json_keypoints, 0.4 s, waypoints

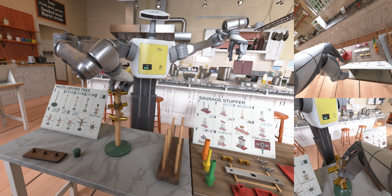R 483 -272 320, -53 -20 -82, -35 94 0, 20, tips 14 25 134, 18 74 135, 7 48 68, -11 46 60. L 427 422 503, 0 0 -100, -100 0 0, 24, tips 14 -23 134, 17 -78 135, 7 -47 80, -11 -43 71. Base. Camera 1129 -313 471, -93 26 -27, 26 97 6
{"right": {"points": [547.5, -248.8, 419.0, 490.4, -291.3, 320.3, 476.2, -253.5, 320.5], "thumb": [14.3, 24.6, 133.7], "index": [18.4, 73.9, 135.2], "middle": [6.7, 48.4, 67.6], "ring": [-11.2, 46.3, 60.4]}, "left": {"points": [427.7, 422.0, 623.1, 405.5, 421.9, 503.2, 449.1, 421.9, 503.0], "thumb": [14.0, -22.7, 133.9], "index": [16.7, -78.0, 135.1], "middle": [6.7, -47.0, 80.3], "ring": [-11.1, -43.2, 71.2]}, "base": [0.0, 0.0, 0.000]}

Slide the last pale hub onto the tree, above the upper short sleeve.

{"right": {"points": [546.4, -249.3, 418.7, 490.1, -293.4, 320.0, 474.5, -252.2, 320.2], "thumb": [14.0, 21.6, 133.9], "index": [16.8, 76.3, 135.5], "middle": [6.7, 48.4, 67.5], "ring": [-11.1, 45.5, 61.1]}, "left": {"points": [426.9, 421.2, 623.6, 404.7, 421.2, 503.6, 448.7, 421.2, 503.6], "thumb": [14.0, -22.6, 134.3], "index": [16.1, -78.6, 135.3], "middle": [6.6, -47.3, 80.6], "ring": [-11.2, -43.2, 71.3]}}
